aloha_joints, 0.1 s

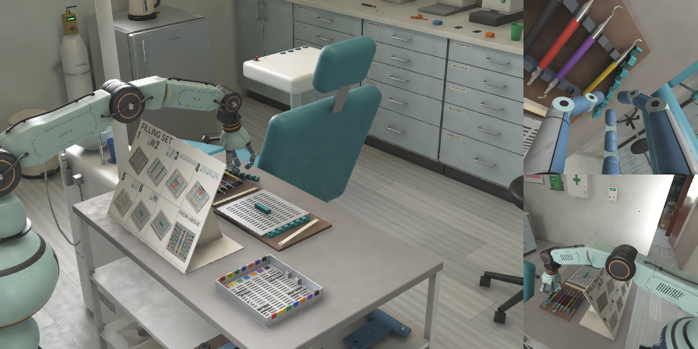R joints 2 66 38 6 58 -21, 747 -4 51, 22 7 -97, 93 28 23, 24, tips 0 -20 146, 17 10 146, -17 10 146. Torso joints 305. Base. Camera -467 -1635 1015, 56 70 -44, 77 -63 -3
[0.032, 1.152, 0.661, 0.097, 1.010, -0.370, 0.17, 0.000, -0.020, 0.146, 0.017, 0.010, 0.146, -0.017, 0.010, 0.146, 0.305, 0.000, 0.000, 0.000]

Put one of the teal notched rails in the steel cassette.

[0.030, 1.166, 0.639, 0.096, 1.013, -0.373, 0.17, 0.000, -0.021, 0.147, 0.018, 0.010, 0.146, -0.017, 0.010, 0.146, 0.305, 0.000, 0.000, 0.000]
